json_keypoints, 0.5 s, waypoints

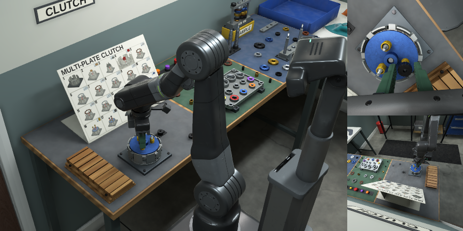R 423 -23 962, 0 0 -100, -80 60 0, 31. Base. Camera -395 713 1945, 53 -58 -62, -73 -69 2
{"arm": {"points": [423.2, -22.8, 1082.1, 443.4, -38.5, 962.1, 402.7, -7.8, 962.1]}, "base": [0.0, 0.0, 0.000]}

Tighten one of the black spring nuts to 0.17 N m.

{"arm": {"points": [422.4, -22.7, 1082.2, 444.6, -9.9, 962.3, 400.9, -36.1, 962.2]}, "base": [0.0, -0.1, 0.000]}
